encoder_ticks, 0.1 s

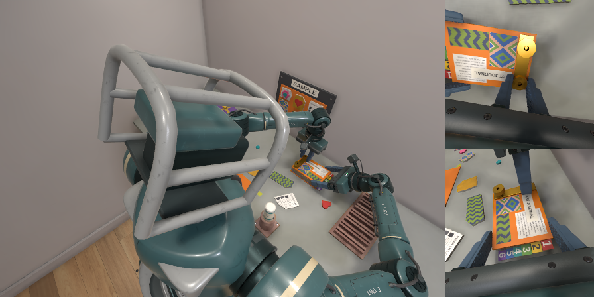R joints 62 30 -68 64 -62 63 -75, 564 -62 36, -1 82 -58, 100 0 -1, 92. L joints 79 2 -76 44 -107 92 -144, 591 36 49, -1 0 -100, 8 100 0, 23. Torso joints 338. Base. Camera -54 -208 774, 42 53 -73, 75 -66 -4
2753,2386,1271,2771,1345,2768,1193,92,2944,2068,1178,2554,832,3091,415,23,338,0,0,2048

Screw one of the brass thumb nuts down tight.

2750,2384,1274,2767,1347,2770,1182,86,2949,2070,1167,2553,847,3085,226,0,338,0,0,2048
